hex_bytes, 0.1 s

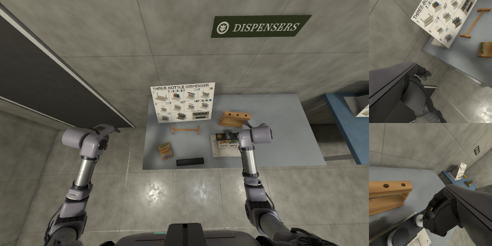R 416 709 212, 0 100 0, 85 0 52, 19, tips 15 30 124, 22 64 125, 5 65 125, -12 43 56, -28 40 51. L -410 677 166, -22 95 -23, -24 -28 -93, 96, tips 15 12 123, 26 -105 124, 5 -106 125, -16 -106 122, -40 -102 103. Base. Camera 917, 0 93 36, 100 0 0

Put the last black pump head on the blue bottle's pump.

8017FF818800800800F4E800800800800800800800800800800800800800800800800800800800800800000800800800800800800800800800800800800800800800800800800
